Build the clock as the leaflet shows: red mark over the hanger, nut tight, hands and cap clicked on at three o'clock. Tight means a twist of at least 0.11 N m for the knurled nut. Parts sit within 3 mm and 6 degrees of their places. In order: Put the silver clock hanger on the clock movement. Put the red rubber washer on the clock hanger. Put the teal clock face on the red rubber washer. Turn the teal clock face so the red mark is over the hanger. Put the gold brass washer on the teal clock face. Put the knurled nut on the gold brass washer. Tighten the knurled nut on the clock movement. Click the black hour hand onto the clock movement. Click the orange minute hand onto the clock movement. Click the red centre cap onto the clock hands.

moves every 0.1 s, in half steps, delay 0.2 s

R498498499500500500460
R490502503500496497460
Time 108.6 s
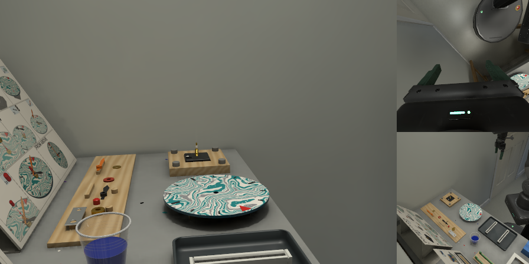C514 R621503447500600500448500414110e591398373

R476508509499492494460
R456514519498484493460
R437518530497474488460
R417522537496468485461
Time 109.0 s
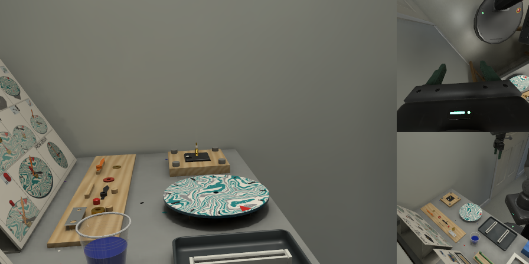C514 R618504449503600499452501412072e591398373

R400526537498464483500
R391528535499462482500
R389528531500460483500
R387526527502460484500
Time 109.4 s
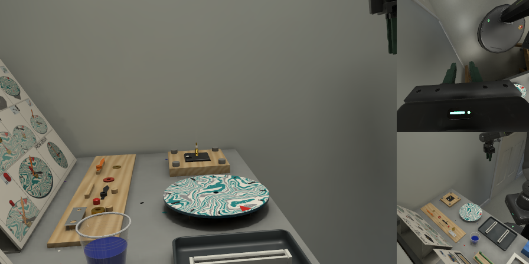C514 R599509457515599499476502403031e583401380

R386524519502462484500
R383524512504462485500
R382524507505462486500
R383522499505462486500
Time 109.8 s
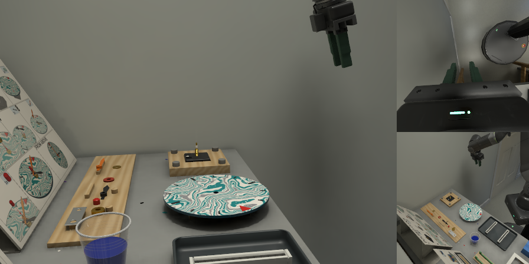C514 R570516464529595507510504401031e567405387

R383522492504462488500
R381522485506462489500
R383522479507464490500
R385522473507464490500
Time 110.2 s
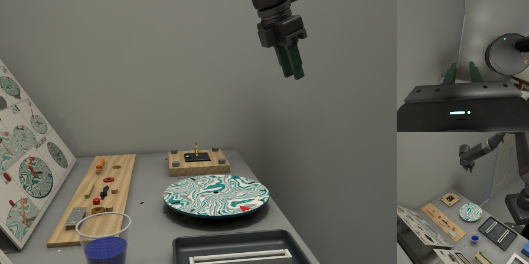C514 R547521464535592518536505407031e556408387

R385520466506464492500
R387520460506464492500
R391520455508464493500
R393522449506464495500
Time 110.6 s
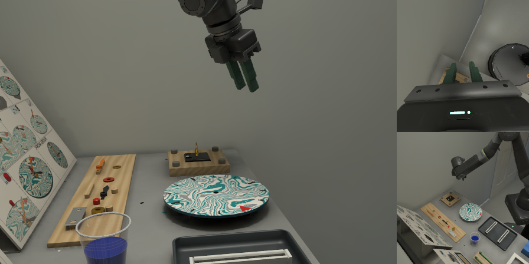C514 R517526457535587534563505423031e538414383

R395522443506464495500
R398522436506464495500
R399522431506466495500
R404522428506466495500
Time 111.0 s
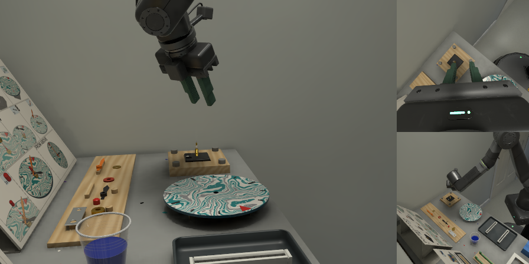C514 R493531444528584547582505444031e526418375

R409522421505466496500
R415522416505466496500
R418522413505466496500
R421524408505466496500
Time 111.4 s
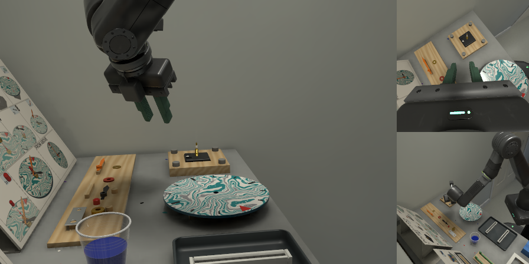C514 R472536427518580557594503467031e516422364

R425522406506466499500
R436522409504468498500
R445520416504472498500
R456516429503476500500
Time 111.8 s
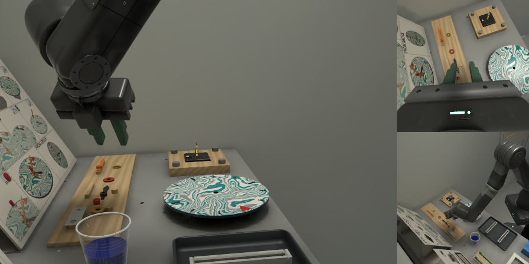C514 R455542407504577563600501492031e508427352

R466512442503480500500
R477508458501486498500
R486506472500492500500
R492502487500496500500
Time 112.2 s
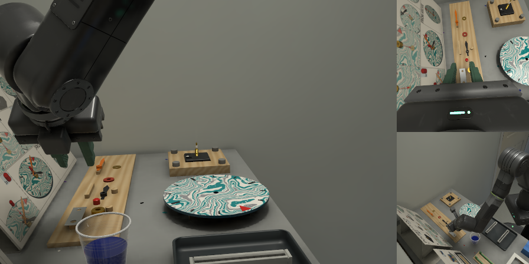C514 R447545394496576565600500507031e505430344

R498500496500498500500
hold
hold
hold
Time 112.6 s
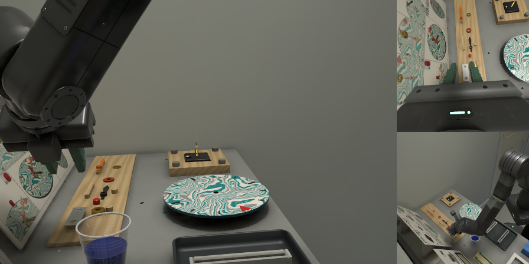C514 R445546392494575565600500509031e504430343

hold
hold
R504496501
hold
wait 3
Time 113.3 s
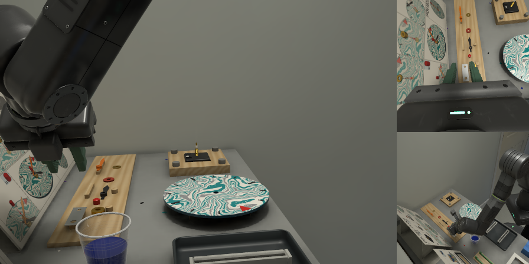C514 R446545392494576565600500509031e505430343

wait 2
R504512498497500500500
R505526494
R507536490494498501500
R508542489493498500500
R508544489493500500500
R506542489494500501500
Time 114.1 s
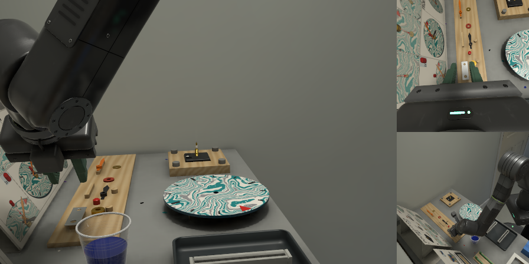C514 R446552390494578563600500510031e502433343

R506536492496500499500
R505528496
R503520500
R503514500
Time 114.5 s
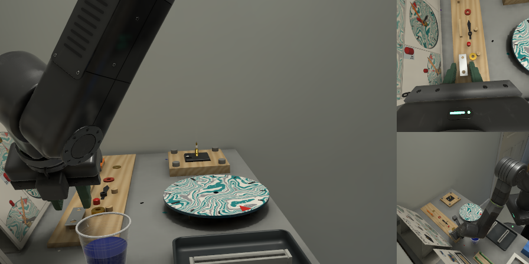C514 R447561388494580560600500510031e498438343

R502506501
hold
hold
R503498500499500502469
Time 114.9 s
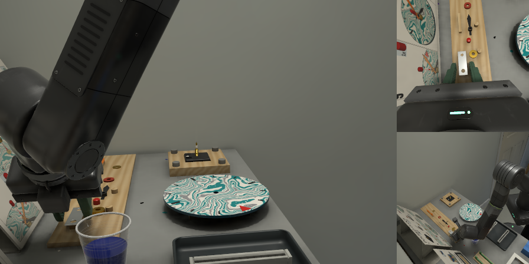C514 R447564388494580560600500510031e497439343

hold
hold
hold
hold
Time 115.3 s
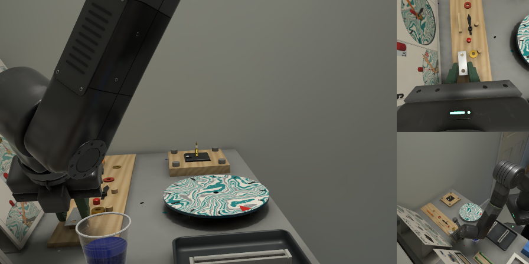C514 R447564388494580559600500510021e497439344

hold
R502480501
R503458502500498500500
R509432512499492502500
R517422528496484502500
R534446561491462496500
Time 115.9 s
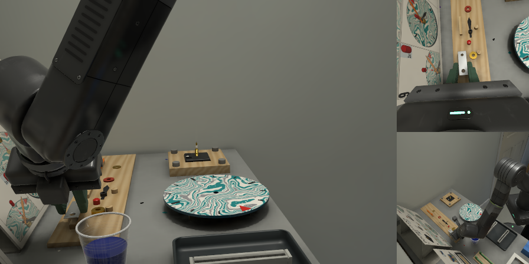C514 R447558388493580559599500511021e502433344

R553480592488442489500
R564498608487436490500
R566500605488438493500
R566500602487438498500
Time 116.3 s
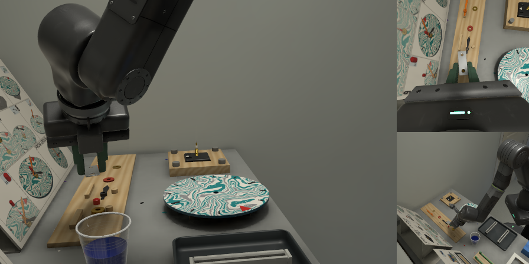C514 R454548401481584551593498537021e512423355

R563498602489440502500
R561498596494446505500
R553498585495450506500
R552498584498450509500
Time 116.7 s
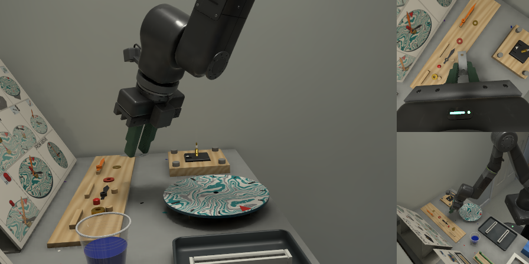C514 R470549427462588528561502579021e531419385

R557498590500446513500
R554496588504444515500
R550496580508448513500
R541498566509456512500
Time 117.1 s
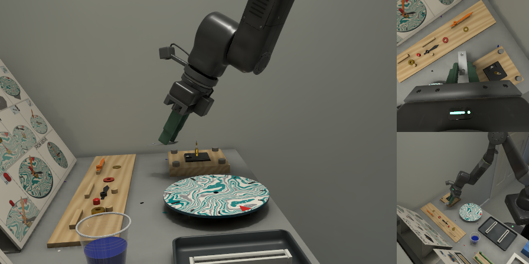C514 R481548444450586511530505595021e542422400

R533502550507464508500
R522508531504476505500
R510514513502490504500
R502512501
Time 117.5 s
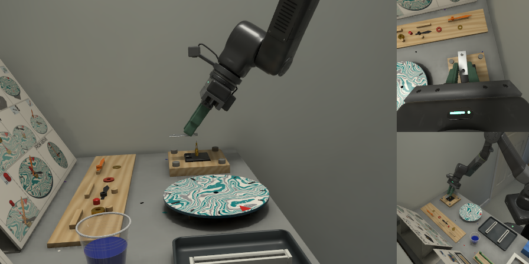C514 R490549459441581497495501600021e554429414

hold
R501498498500500500500
R501498498
hold
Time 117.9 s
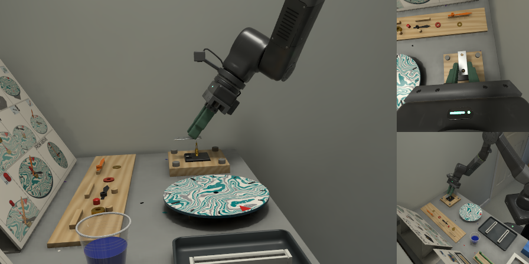C514 R492551461440580494491500600021e554432417

hold
R500498497
R499498494
R498498493
hold
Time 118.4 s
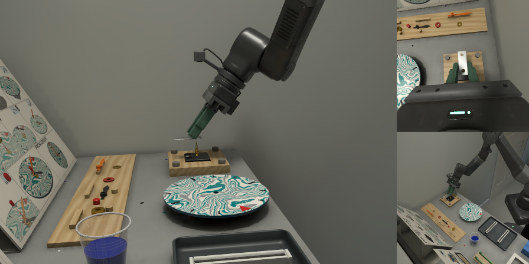C514 R491551461440580494491500600021e554432417

hold
R501498498
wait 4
R500500497
R501504498
R501508498
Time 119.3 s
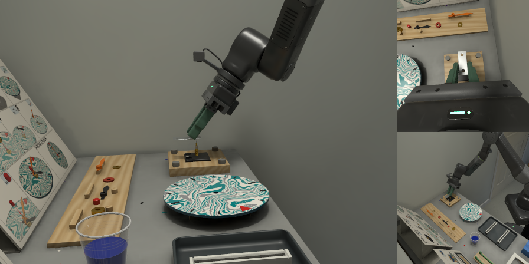C514 R491551461440580494491500600021e554432417

R501510498
R501510498
R501510498
R500508497
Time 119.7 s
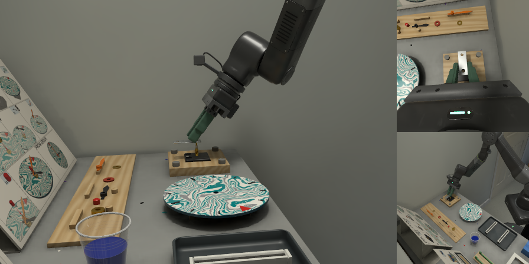C514 R491553461440580494491500600021e554433418

R500508497
R500510497
R501510498
R501510498
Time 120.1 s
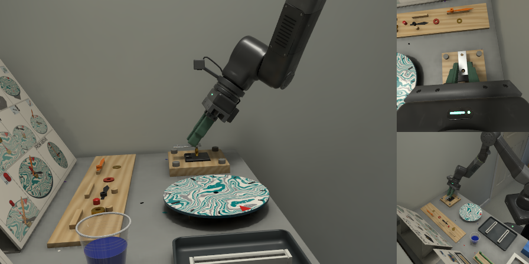C514 R491556461440580494491500600021e553434419

R501508498
R500508497
R500510497
R502510497
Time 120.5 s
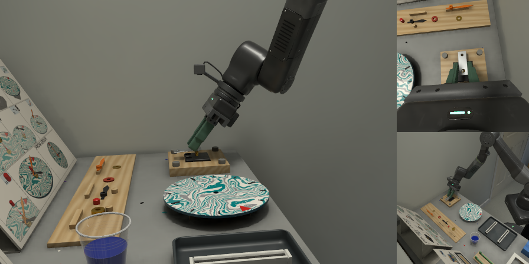C514 R491558461440580494491500600021e552436420

R502508497
R501508498
R500506497
hold
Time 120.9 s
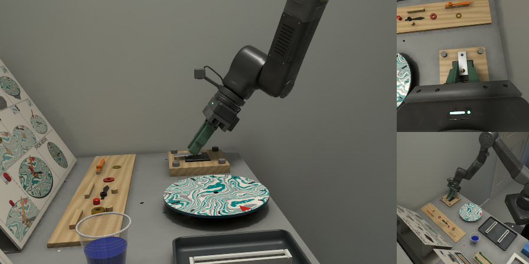C514 R491561461440580494491500600021e552438422

hold
R501498498501500498515
R501498498501500498511
hold
hold
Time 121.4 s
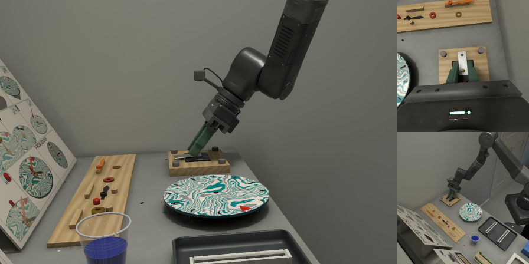C514 R491561461440580494491500600021e551438422

hold
hold
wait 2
R500484497
R498466496
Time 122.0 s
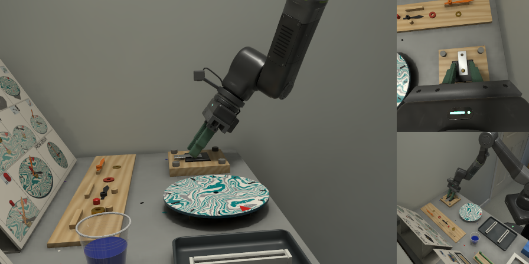C514 R491561461441580495491500600032e551438422

R493446492500498503500
R481436486
R448452466499494504500
R417476447498492509500
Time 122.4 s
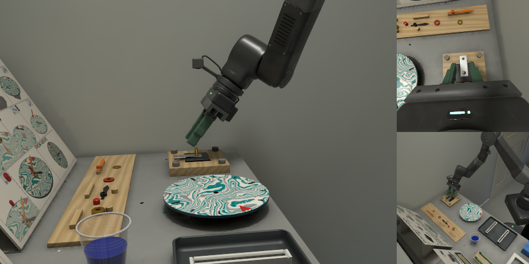C514 R489551459440580494490500599032e553432417

R401492438497490510500
R401496435499490512500
R402496437498490513500
R406498439499490512500
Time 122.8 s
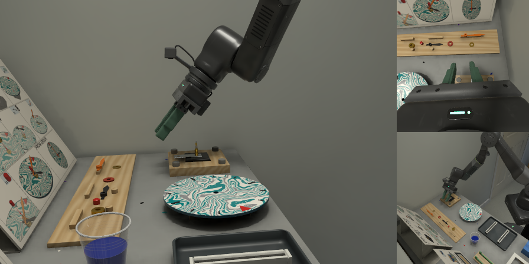C514 R469548447435575489483500599032e541432411

R417506447500492510500
R432518457498494509500
R458532473498496506500
R482540487
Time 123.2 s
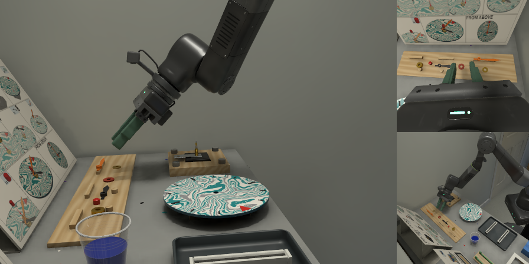C514 R450550436431570483476500597032e529437407

R498532496
R501520498
R501510498
hold
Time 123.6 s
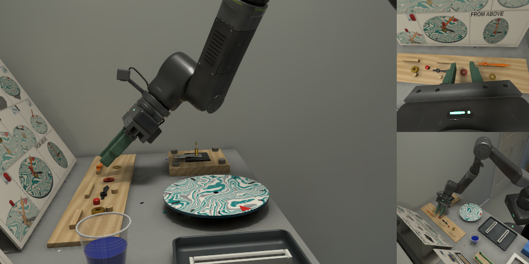C514 R448557435430569482476500597032e525442408

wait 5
R503498500
hold
R501498498
hold
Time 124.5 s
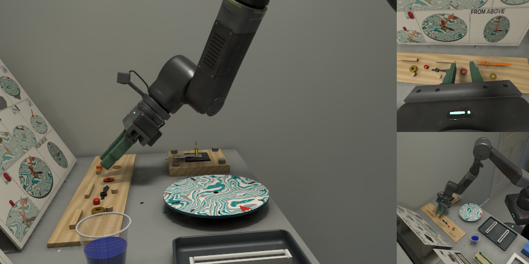C514 R448558435430569483476500597032e525443408

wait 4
R501500498
R501506498
R501510498
R500510497
R500508497
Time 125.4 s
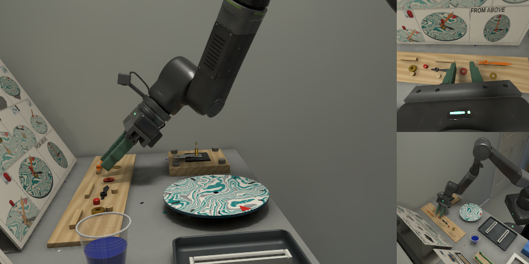C514 R448559435430569483476500597032e525443408

R501508498
R501510498
R501510498
R502510497
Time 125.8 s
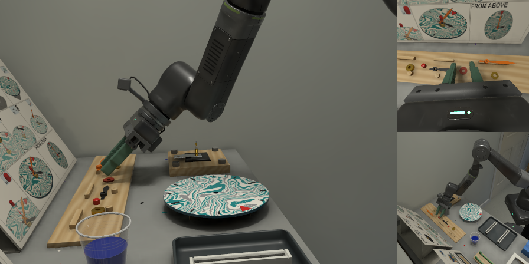C514 R448561435430569483476500597032e524445409

R502510497
R500510497
R500508497
R501508498
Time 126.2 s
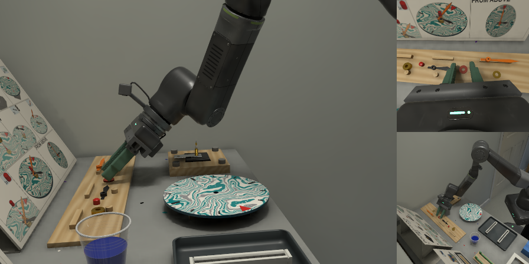C514 R448564435430569482476500597032e522447410

R501506498
R501504498
R501504498
R501498498
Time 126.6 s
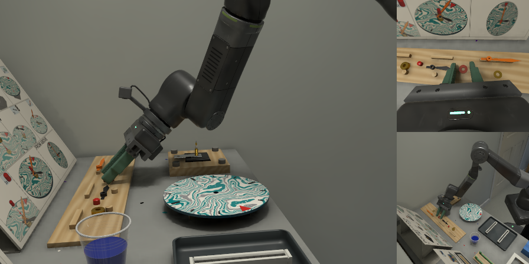C514 R448565435430569482476500597032e522448410

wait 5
R501498498500500500497
hold
hold
R501500498502500501497
hold
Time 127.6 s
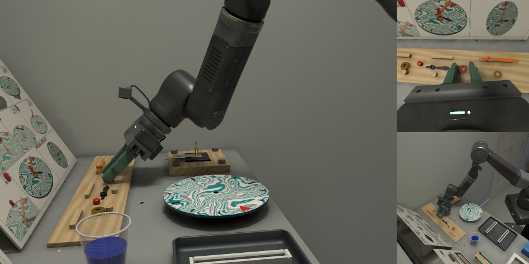C514 R448565435430569482476500597029e522448410

R501498498500500500497
hold
R501498498500500500497
hold
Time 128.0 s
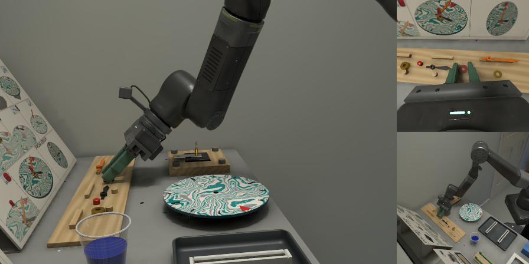C514 R448565435430569483476500597023e522448410

R500498497500500500497
hold
hold
hold
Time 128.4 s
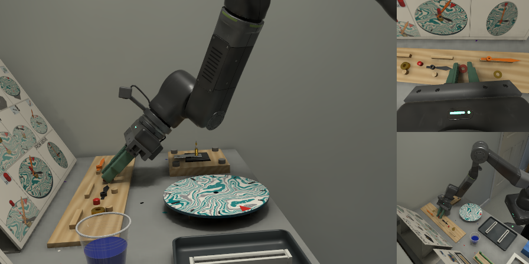C514 R448565434430569483476500597021e522448410

hold
R501484498
R501466498
R503442500
R508428503
R536434519500508500500
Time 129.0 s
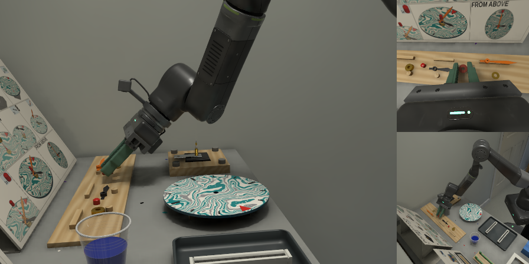C514 R448560434430569483476500597021e523445409

R568452539500516500500
R589472552500522500500
R597490558500524500500
R600498557500524500500
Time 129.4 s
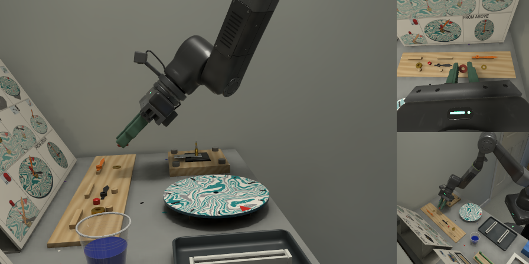C514 R461548442428569490487500599021e535433408

R598500556500524500500
R587500551500520500500
R575500544501518498500
R562504534501516498500
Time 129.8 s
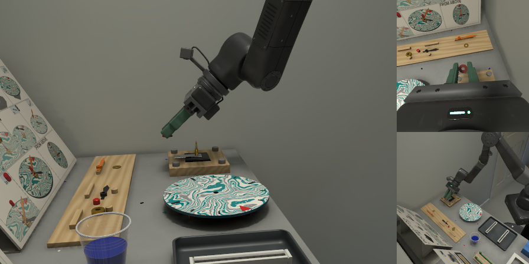C514 R482547455427569503504500600021e547430412

R546506525500512500500
R526512515500506500500
R512514504
R503508500
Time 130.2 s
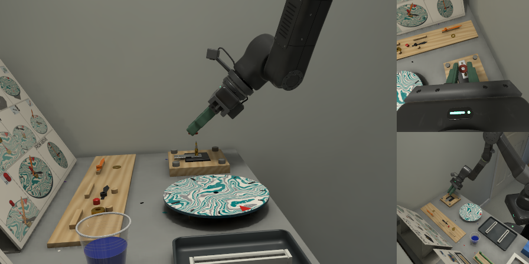C514 R492549461428569509513500599021e552430415

R500502497
hold
hold
hold
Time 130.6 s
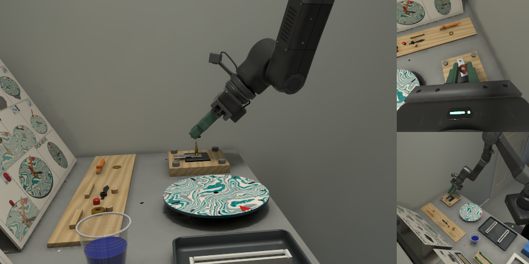C514 R493551461428569509513500599021e552431416

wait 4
R501500498
R504504498
R504508498500502500500
R502510497
R500510497
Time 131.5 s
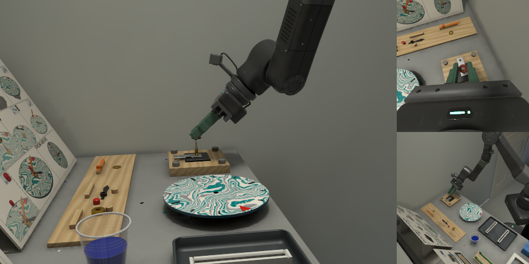C514 R493552461428569510513500599021e552432416

R500510497
R500508497
R501508498
R501510498
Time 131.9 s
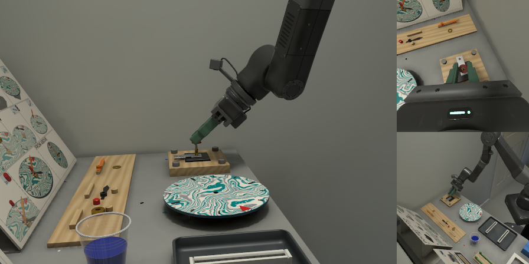C514 R493555461428569510514500599021e551433417

R501510498
R500510497
R501510496
R502508497
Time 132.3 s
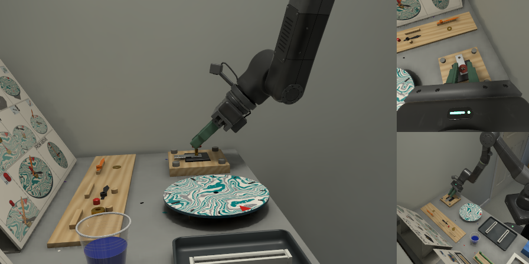C514 R493557461428569510514500599021e550435418

R501508498
R501510498
R500510497
R500506497
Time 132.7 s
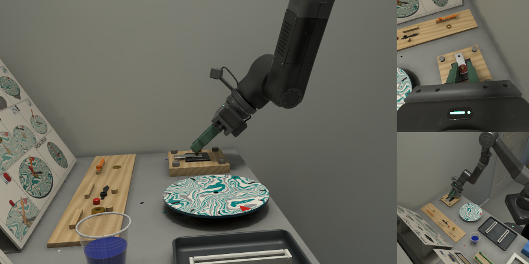C514 R493559461428569510514500599021e549437419

R501502498
hold
hold
hold
R500498497500500500511
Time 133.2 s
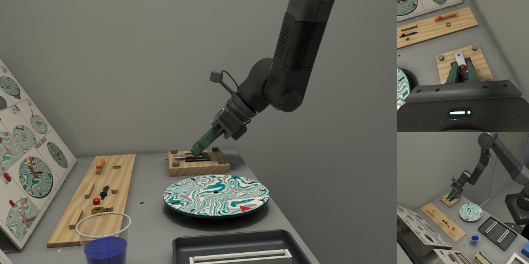C514 R493561461428569510514500599021e549438420

hold
hold
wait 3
R501482498
R502464497500500500497
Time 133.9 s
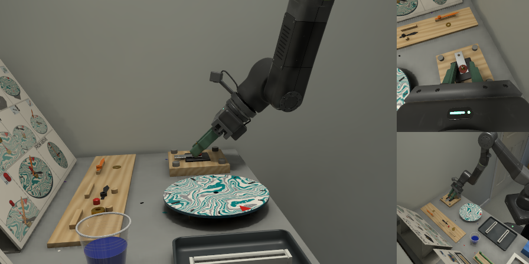C514 R493561461428569510514500599032e549438420

R508446489493500502500
R515440476484502505500
R528456456466504509500
R540478440449506514500
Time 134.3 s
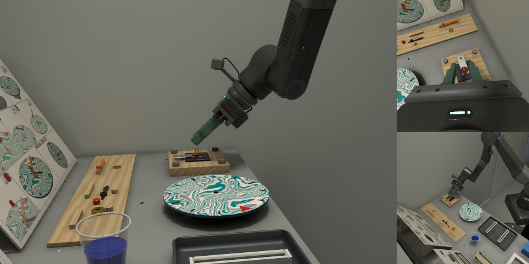C514 R495550459427568506515506599032e554431416

R547492430441508516497
R548498429440508517500
R548498429440508517497
R549496432440506517500
